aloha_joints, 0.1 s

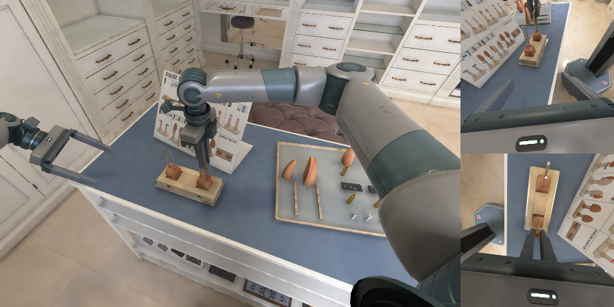R joints 84 28 -89 101 -95 90 23, 594 -99 163, -2 -1 -100, 77 -64 -1, 14. L joints 76 29 -90 36 139 -90 73, 721 221 134, -24 -75 -62, -95 30 0, 128. Torso joints 815. Base. Head -19 46. Camera 134 -26 681, 65 -23 -72, -33 -95 0
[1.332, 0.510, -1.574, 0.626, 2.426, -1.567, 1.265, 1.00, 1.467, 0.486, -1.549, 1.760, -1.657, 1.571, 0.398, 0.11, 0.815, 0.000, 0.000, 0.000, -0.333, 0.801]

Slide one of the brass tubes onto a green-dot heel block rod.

[1.332, 0.510, -1.574, 0.627, 2.426, -1.566, 1.265, 1.00, 1.422, 0.484, -1.571, 1.749, -1.707, 1.534, 0.393, 0.05, 0.815, 0.000, 0.000, 0.000, -0.332, 0.801]
